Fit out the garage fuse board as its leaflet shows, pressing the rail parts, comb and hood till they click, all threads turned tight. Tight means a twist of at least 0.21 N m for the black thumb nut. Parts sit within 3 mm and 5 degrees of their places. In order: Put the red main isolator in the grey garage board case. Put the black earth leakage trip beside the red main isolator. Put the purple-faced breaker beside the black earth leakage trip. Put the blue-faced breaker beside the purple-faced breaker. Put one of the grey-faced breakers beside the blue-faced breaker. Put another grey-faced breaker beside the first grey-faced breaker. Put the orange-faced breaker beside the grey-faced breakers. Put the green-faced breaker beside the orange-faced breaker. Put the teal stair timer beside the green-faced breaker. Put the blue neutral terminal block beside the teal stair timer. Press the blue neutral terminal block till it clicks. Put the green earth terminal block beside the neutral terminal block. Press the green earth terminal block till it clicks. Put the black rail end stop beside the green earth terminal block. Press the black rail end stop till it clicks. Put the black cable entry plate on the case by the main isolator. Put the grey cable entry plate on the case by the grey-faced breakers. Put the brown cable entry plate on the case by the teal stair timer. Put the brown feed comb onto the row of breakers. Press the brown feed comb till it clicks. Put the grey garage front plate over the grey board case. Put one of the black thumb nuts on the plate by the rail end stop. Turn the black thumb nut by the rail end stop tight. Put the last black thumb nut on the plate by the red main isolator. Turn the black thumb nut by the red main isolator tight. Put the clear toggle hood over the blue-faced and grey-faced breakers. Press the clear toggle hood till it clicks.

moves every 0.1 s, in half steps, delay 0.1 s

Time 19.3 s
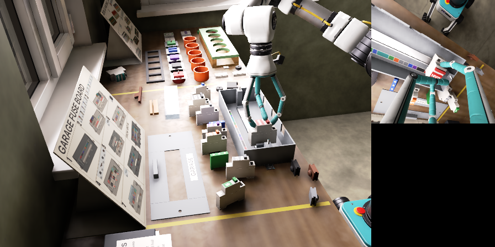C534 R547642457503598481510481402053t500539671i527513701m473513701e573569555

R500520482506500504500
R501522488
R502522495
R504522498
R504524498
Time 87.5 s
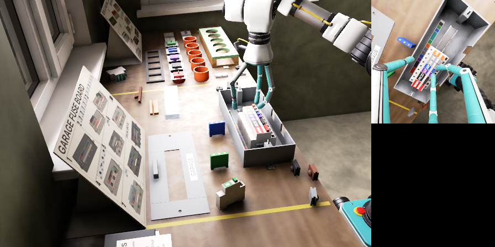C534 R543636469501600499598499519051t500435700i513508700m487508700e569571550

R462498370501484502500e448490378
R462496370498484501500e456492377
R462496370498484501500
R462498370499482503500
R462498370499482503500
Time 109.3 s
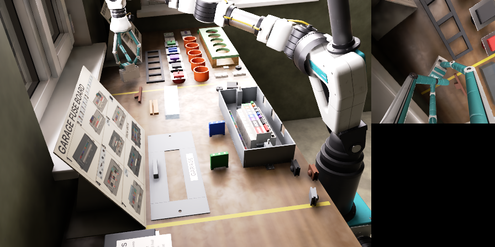C534 R427642582500600500556500417054t500539672i527513701m473514701e516587577

hold
R504496498500500500500
R504496498
hold
R505492497
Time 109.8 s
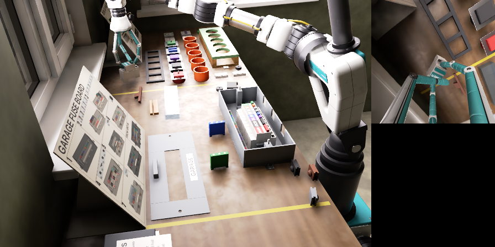C534 R427642582500600500556500417054t500539672i527513701m473514701e516587577

R505474497
R505452497
R506426495
R507410497
R509424496
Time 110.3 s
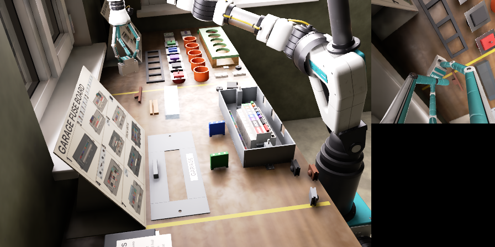C534 R427634582500600500556500417054t500539672i527513701m473514701e515584574

R508452494
R509478496501500497500
R507484497502500499500e478512450
R509482491503498501500e488514479
R513482494e505508515
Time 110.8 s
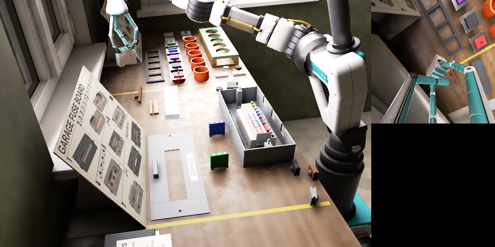C534 R426624581500600501556500417054t500539672i527513701m473514701e510580560

R517488498498502501500e507506519
Re505510515
hold
hold
R513498496
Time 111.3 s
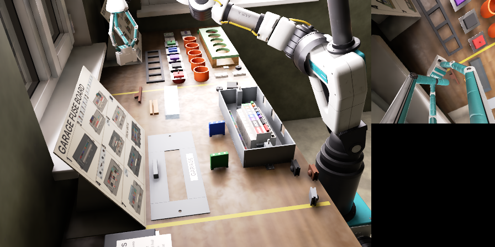C534 R426623582500600500556500417054t500539672i527513701m473514701e511579562

hold
hold
hold
hold
R512500497e487524491
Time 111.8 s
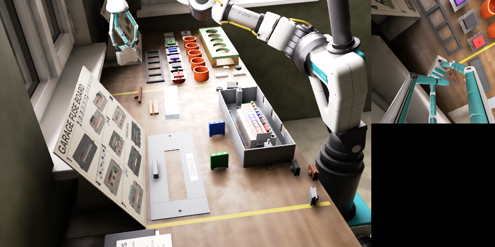C534 R427623582500600500556500417054t500539672i527513701m473514701e511579563

hold
hold
hold
hold
B499501500
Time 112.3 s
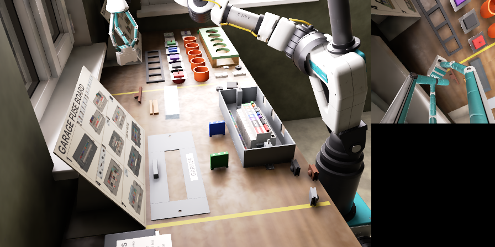C534 R427623582500600500556500417054t500539672i527513701m473514701e510581561

B491504500
R514498493500500500500 B478511499
B465518499
B456524499
R518496487 B452526499
